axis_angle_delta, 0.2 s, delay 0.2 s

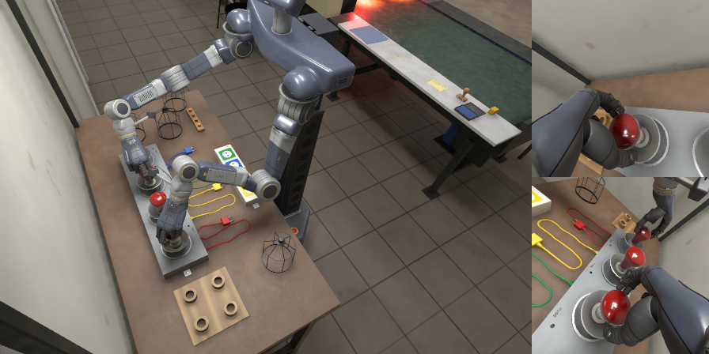R 575 -1 150, -1 -1 -100, -2 100 -1, 62, tips 15 9 125, 23 85 126, 6 85 126, -10 40 66, -21 39 60. L 575 290 148, 0 0 -100, -77 -64 0, 62, tips 15 -8 124, 23 -85 126, 6 -85 126, -10 -40 66, -22 -40 59. Base. Camera 610 877 1117, -34 -52 -78, -88 48 6

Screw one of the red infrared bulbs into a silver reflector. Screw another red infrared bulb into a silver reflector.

right position: 0.0 0.1 0.1; rotation: 0.01 0.00 1.00 24.6; thumb: 0.0 0.0 0.0; index: 0.0 0.0 0.0; middle: 0.0 0.0 0.0; ring: 0.0 0.0 0.0; little: 0.1 0.0 0.0
left position: 0.0 0.1 0.0; rotation: 0.01 0.00 1.00 24.6; gripper: 6.2; thumb: 0.0 0.0 0.0; index: 0.0 -0.1 0.0; middle: 0.0 0.0 0.0; ring: 0.0 -0.1 0.0; little: 0.0 0.0 0.0
